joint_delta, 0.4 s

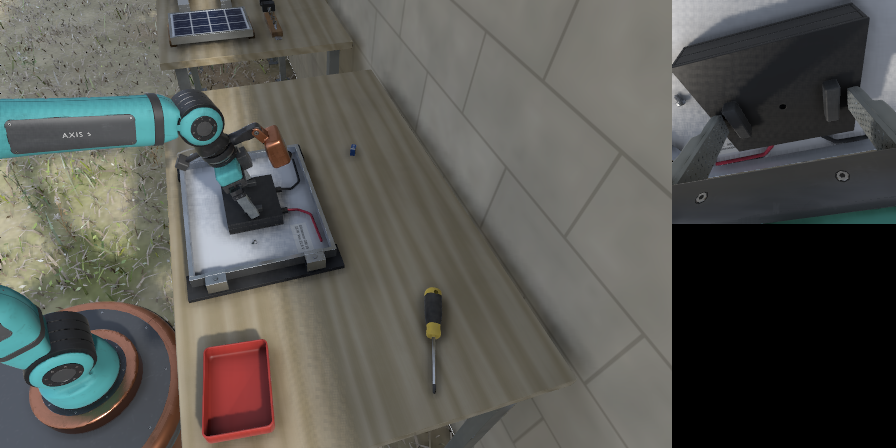R joints 5 -15 120 -5 57 17, 561 -65 48, 30 -11 -95, 34 94 0, 110. Camera 293 -721 734, 41 52 -75, 80 -60 3

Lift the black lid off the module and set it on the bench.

R499500500500500501460
